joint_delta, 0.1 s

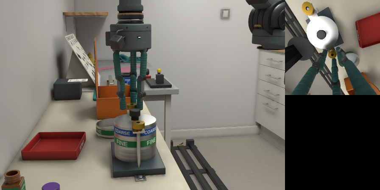R joints 37 -48 40 86 -17 63 67, 598 -12 124, 0 1 -100, 96 29 0, 34. Torso joints 750. Camera 663 745 325, -12 -97 -23, -99 12 -1

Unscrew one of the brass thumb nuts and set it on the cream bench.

R486518492516502488786500
